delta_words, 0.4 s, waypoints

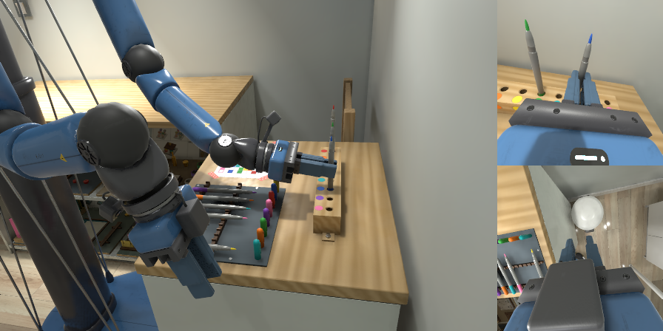R -89 360 351, 33 94 -7, -22 0 -97, 24. L 138 377 651, 96 16 -22, -22 1 -98, 10. Base. Camera 1273, -4 48 88, 100 9 0

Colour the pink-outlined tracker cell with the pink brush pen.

R right 0 L down 1 tipaway 0 open 12 B500500500
